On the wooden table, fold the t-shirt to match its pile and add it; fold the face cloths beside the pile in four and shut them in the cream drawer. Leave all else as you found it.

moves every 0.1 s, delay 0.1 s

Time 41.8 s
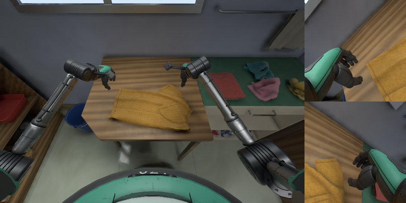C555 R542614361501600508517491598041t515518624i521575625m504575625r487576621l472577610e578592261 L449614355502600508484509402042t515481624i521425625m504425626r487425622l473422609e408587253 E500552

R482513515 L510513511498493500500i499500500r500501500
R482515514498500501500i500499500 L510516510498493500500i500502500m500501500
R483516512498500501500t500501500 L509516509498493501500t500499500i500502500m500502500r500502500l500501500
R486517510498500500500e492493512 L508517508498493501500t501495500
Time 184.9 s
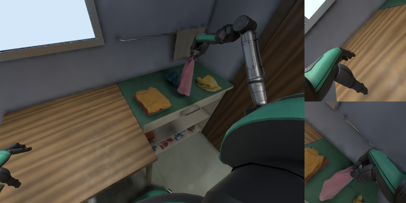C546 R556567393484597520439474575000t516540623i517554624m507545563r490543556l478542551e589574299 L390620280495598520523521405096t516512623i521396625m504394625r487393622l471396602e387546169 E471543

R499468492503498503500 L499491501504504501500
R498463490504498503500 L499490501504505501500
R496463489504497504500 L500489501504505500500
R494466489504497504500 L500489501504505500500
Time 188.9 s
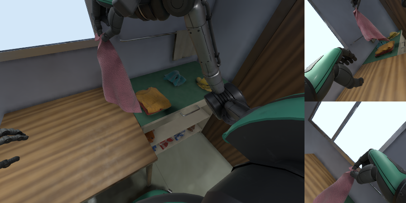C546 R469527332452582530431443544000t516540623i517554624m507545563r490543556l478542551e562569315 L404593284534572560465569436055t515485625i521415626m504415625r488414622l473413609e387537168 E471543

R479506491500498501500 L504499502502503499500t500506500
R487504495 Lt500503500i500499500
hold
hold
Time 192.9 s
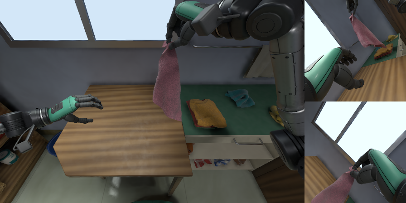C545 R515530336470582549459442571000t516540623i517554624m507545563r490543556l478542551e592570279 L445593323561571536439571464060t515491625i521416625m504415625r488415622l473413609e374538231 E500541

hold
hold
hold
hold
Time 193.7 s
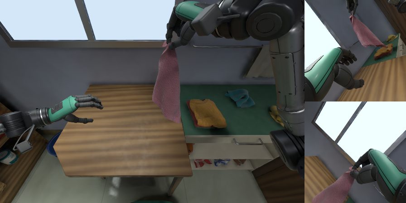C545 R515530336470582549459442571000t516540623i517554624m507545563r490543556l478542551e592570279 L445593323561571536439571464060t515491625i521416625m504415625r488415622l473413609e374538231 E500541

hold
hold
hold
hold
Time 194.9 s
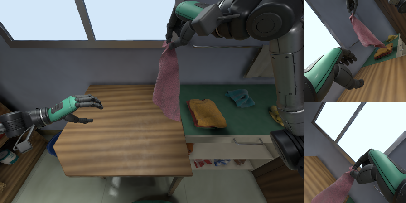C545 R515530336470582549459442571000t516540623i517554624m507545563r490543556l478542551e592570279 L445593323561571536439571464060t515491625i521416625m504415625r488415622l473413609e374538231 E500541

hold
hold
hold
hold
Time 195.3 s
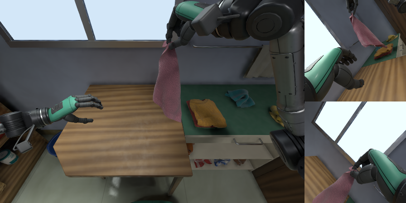C545 R515530336470582549459442571000t516540623i517554624m507545563r490543556l478542551e592570279 L445593323561571536439571464060t515491625i521416625m504415625r488415622l473413609e374538231 E500541

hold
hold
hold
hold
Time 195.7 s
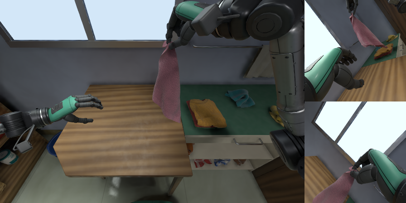C545 R515530336470582549459442571000t516540623i517554624m507545563r490543556l478542551e592570279 L445593323561571536439571464060t515491625i521416625m504415625r488415622l473413609e374538231 E500541

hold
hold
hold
R500500500500499499500
R500501500500496499500
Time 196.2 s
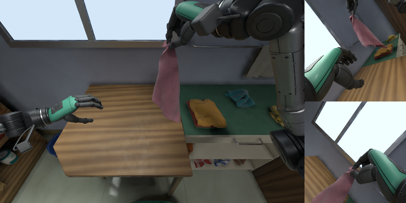C545 R515530336470582549459442571000t516540623i517554624m507545563r490543556l478542551e592570279 L445593323561571536439571464060t515491625i521416625m504415625r488415622l473413609e374538231 E500541

R500501500499493499500
R500502500498489498500
R499503500498487497500
R499503499498486498500
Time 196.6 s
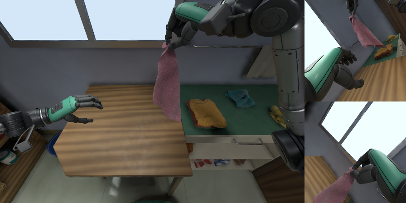C545 R515531336468583545450445567000t516540623i517554624m507545563r490543556l478542551e593570278 L445593323561571536439571464060t515491625i521416625m504415625r488415622l473413609e374538231 E500541

R499503499498485498500
R499503500499485498500
R499504500499486497500
R499504499498486497500
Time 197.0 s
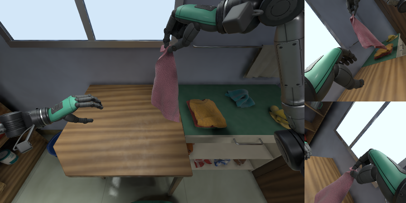C545 R514533335462586535435448556000t516540623i517554624m507545563r490543556l478542551e594570278 L445593323561571536439571464060t515491625i521416625m504415625r488415622l473413609e374538231 E500541

R499503499498485497500
R499503499498485498500
R499503499498486498500
R499503499498486497500
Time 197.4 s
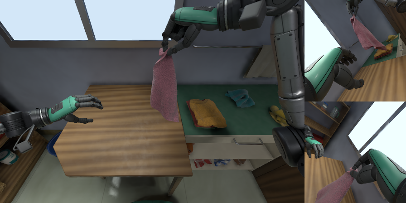C545 R514535334459588524422453542000t517540623i517554624m507545563r490543556l478542551e592569280 L445593323561571536439571464060t515491625i521416625m504415625r488415622l473413609e374538231 E500541

R498503499498485497500
R498503500498485497500
R498503499499485497500
R498503499500486497500
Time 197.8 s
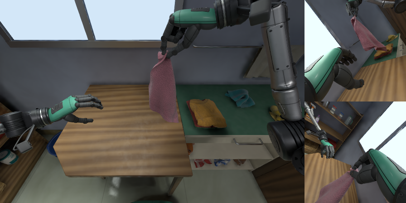C545 R513536334459590512413457525000t517540623i517554624m507545563r490543556l478542551e589566283 L445593323561571536439571464060t515491625i521416625m504415625r488415622l473413609e374538231 E500541

R499503499500486497500
R499503498500486497500
R498503498501486497500
R498504498501485497500
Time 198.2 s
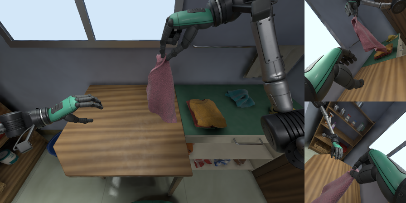C545 R513538333461592505408461508000t517540623i517554624m507545563r490543556l478542551e585564286 L445593323561571536439571464060t515491625i521416625m504415625r488415622l473413609e374538231 E500541

R498503498501485497500
R498503498501486497500
R498503498500486497500
R498503498500485497500e492488507
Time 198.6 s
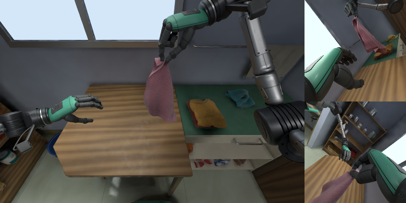C545 R512540332465594497407465484000t518540623i516554624m507545563r490543556l478542551e581561289 L445593323561571536439571464060t515491625i521416625m504415625r488415622l473413609e374538231 E500541

R498502497501485497500e497484507
R498503497501486496500e499483506
R498503497500486497500e498483506
R498503497500486497500e496483506
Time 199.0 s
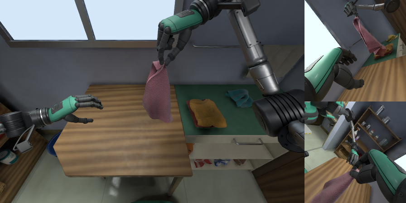C545 R511541330471595491412470464000t518540623i516554624m507545563r490543556l478542551e579554292 L445593323561571536439571464060t515491625i521416625m504415625r488415622l473413609e374538231 E500541

R498503497501486497500e496483505
R499502498501488498500
R499501498500492498500e497490503
R499501499500496499500t502532483
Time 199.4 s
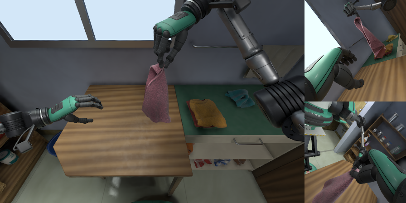C545 R511543329477596486419474447000t518540623i516554624m507545563r490543556l478542551e577548295 L445593323561571536439571464060t515491625i521416625m504415625r488415622l473413609e374538231 E500541

hold
hold
hold
hold
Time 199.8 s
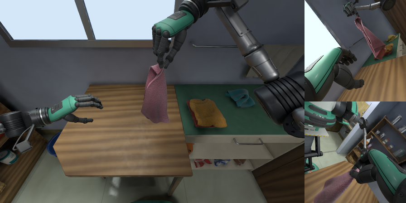C545 R510543329479597485421474444000t518540623i516554624m507545563r490543556l478542551e577546295 L445593323561571536439571464060t515491625i521416625m504415625r488415622l473413609e374538231 E500541

hold
hold
hold
hold
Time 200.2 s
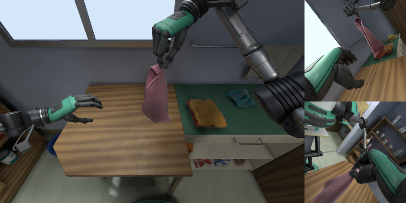C545 R510543329479597485421474444000t518540623i516554624m507545563r490543556l478542551e577546295 L445593323561571536439571464060t515491625i521416625m504415625r488415622l473413609e374538231 E500541

hold
hold
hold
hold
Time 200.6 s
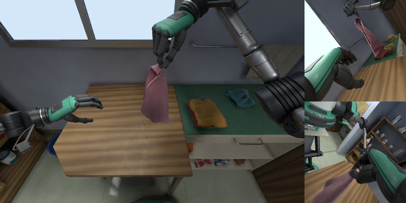C545 R510543329479597485421474444000t518540623i516554624m507545563r490543556l478542551e577546295 L445593323561571536439571464060t515491625i521416625m504415625r488415622l473413609e374538231 E500541

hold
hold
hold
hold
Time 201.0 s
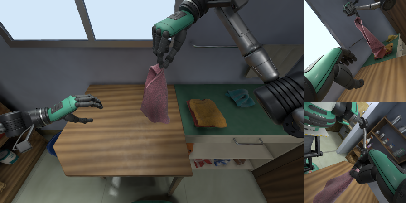C545 R510543329479597485421474444000t518540623i516554624m507545563r490543556l478542551e577546295 L445593323561571536439571464060t515491625i521416625m504415625r488415622l473413609e374538231 E500541

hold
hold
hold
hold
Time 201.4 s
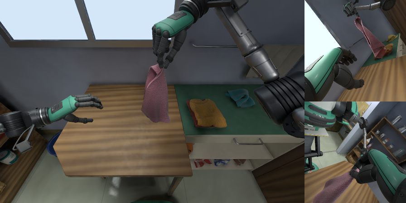C545 R510543329479597485421474444000t518540623i516554624m507545563r490543556l478542551e577546295 L445593323561571536439571464060t515491625i521416625m504415625r488415622l473413609e374538231 E500541

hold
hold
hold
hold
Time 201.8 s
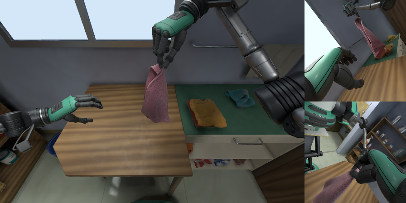C545 R510543329479597485421474444000t518540623i516554624m507545563r490543556l478542551e577546295 L445593323561571536439571464060t515491625i521416625m504415625r488415622l473413609e374538231 E500541

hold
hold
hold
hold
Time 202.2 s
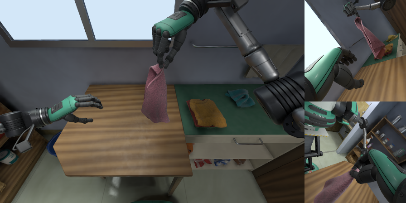C545 R510543329479597485421474444000t518540623i516554624m507545563r490543556l478542551e577546295 L445593323561571536439571464060t515491625i521416625m504415625r488415622l473413609e374538231 E500541

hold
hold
L500499503500499500500
L499497512501496500500
L499494523501493500500
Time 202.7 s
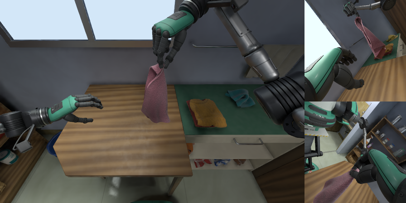C545 R510543329479597485421474444000t518540623i516554624m507545563r490543556l478542551e577546295 L445593324561571536439571463060t515491625i521416625m504415625r488415622l473413609e374538231 E500541

L498492534501489500500
L497491543500485500500
L497491548498482500500
L497492551495480499500e506508523
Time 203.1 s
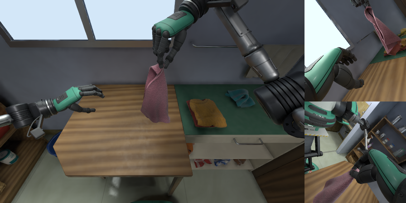C545 R510543329479597485421474444000t518540623i516554624m507545563r490543556l478542551e577546295 L444590335556570544444571457060t515491625i521416625m504415625r488415622l473413609e374538237 E500541

L498495550492479498500e507513523
L500500545488479497500e509516524
L504505538483481495500e511519524
L509511528478484493500e513524523
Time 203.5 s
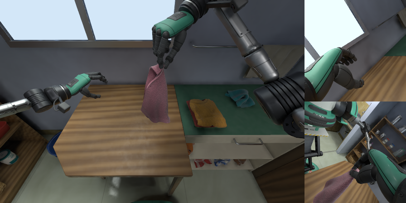C545 R510543329479597485421474444000t518540623i516554624m507545563r490543556l478542551e577546295 L443589359543575550464565433060t515491625i521416625m504415625r488415622l473413609e377543248 E500541

L516516515473489490500e514528519
L523517503470494488500e516530517
L531516490470501485500e517531514
L535509480471507483500e517530510
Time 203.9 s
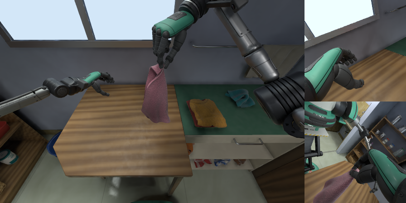C545 R510543329479597485421474444000t518540623i516554624m507545563r490543556l478542551e577546295 L450595366547584526485537408060t515491625i521416625m504415625r488415622l473413609e384554257 E500541

L535501473473511481500e517529506
L532492469477514479500e516527503
L526486469482515478500e515525500
L519482472487515478500e514523499
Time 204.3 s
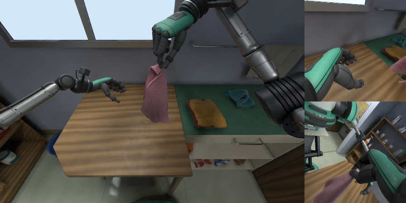C545 R510543329479597485421474444000t518540623i516554624m507545563r490543556l478542551e577546295 L466596353570570485476504403060t515491625i521416625m504415625r488415622l473413609e391566260 E500541

L512481476490513480500e512519498
L507483480493511484500e510515498
L503486486496508488500e508511498
L501492492498505493500
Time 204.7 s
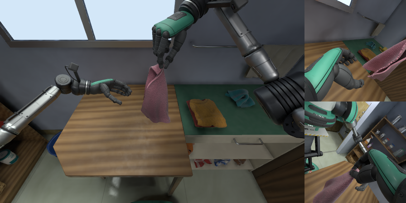C545 R510543329479597485421474444000t518540623i516554624m507545563r490543556l478542551e577546295 L472587342581544461457499410060t515491625i521416625m504415625r488415622l473413609e396575259 E500541

L500497497499502497500
L500499499
hold
hold
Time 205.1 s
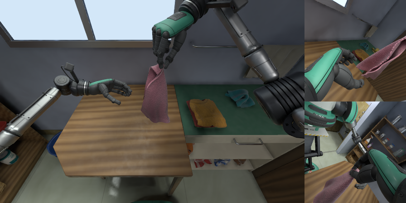C545 R510543329479597485421474444000t518540623i516554624m507545563r490543556l478542551e577546295 L472584339582537457454500411060t515491625i521416625m504415625r488415622l473413609e397576259 E500541

L505502498t500498500i500502500m500502500r500502500l500503500
L510504495t500496500m500501500r500506500l500506500
L515506492t501484499i500508500m500504500
L517507491t500496500i500504500m500504500r500503500l500503500
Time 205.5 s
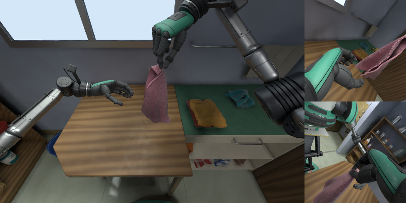C545 R510543329479597485421474444000t518540623i516554624m507545563r490543556l478542551e577546295 L475586338582537457454500411056t515488625i521417625m504416625r488419622l473418609e397577258 E500541

L515506492t500496500i500508500m500510500r500505500l500505500
L510504494t499498500m500505500r500505500l500506500
L505502497t500497500i500505500m500505500r500505500
Lt500496500i500504500m500504500r500504500l500503500
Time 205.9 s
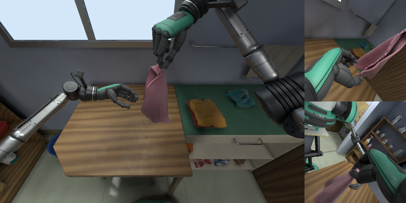C545 R510543329479597485421474444000t518540623i516554624m507545563r490543556l478542551e577546295 L481588335582537457454500411041t515481624i521426625m504425625r488425622l473424609e398579257 E500541

Lt501493499i500504500
Lt501483496i500510498m500506499
Lt500501500i501500500m500501500
Lt499509502i500492502m500504498r500501500
